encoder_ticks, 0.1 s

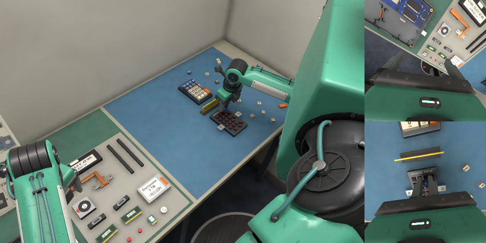R joints -22 16 10 115 17 -90 22, 335 -387 54, 8 -3 -100, -40 -91 0, 16. L joints 46 50 -52 103 64 -97 42, 560 310 257, 0 0 -100, 0 -100 0, 110. Torso joints 872. Base. Camera 214 486 943, 21 -62 -76, -92 -39 6
1801,2226,2162,3359,2237,1018,2294,16,2567,2611,1457,3217,2775,946,2528,110,872,0,0,2048

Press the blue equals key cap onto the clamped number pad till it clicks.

1801,2227,2164,3358,2239,1018,2292,0,2567,2611,1457,3217,2775,946,2528,110,872,0,0,2048
